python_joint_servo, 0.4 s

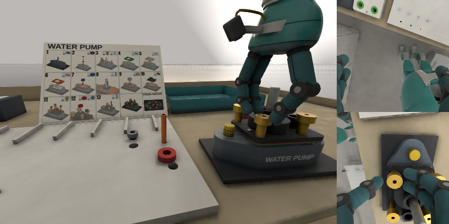R joints 57 89 -33 135 101 -95 80, 311 -291 118, -1 1 -100, 95 -31 -1, 30, tips 0 -23 145, 12 24 146, -12 23 147. L joints 138 85 -83 101 -51 114 -37, 344 275 398, 0 0 -100, 0 -100 0, 126, tips 0 75 145, 12 -74 147, -12 -74 147. Torso joints 473. Base. Head -29 18. Camera 190 -45 189, 83 -45 -31, -48 -88 0
right.servo_j([0.994, 1.556, -0.570, 2.362, 1.763, -1.651, 1.404])
right.gripper.move(0.030)
right.move_thumb(0.000, -0.023, 0.145)
right.move_index(0.012, 0.024, 0.146)
right.move_middle(-0.012, 0.023, 0.147)
left.servo_j([2.405, 1.476, -1.442, 1.756, -0.889, 1.995, -0.644])
left.gripper.move(0.126)
left.move_thumb(0.000, 0.075, 0.145)
left.move_index(0.012, -0.074, 0.147)
left.move_middle(-0.012, -0.074, 0.147)
torso.move(0.473)
base.move(0.000, 0.000, 0.000)
head.move(-0.499, 0.319)

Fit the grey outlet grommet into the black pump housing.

right.servo_j([1.231, 1.313, -0.692, 2.190, 1.721, -1.774, 1.138])
right.gripper.move(0.029)
right.move_thumb(0.000, -0.024, 0.146)
right.move_index(0.012, 0.023, 0.146)
right.move_middle(-0.012, 0.022, 0.147)
left.servo_j([2.405, 1.477, -1.443, 1.758, -0.889, 1.994, -0.644])
head.move(-0.496, 0.317)
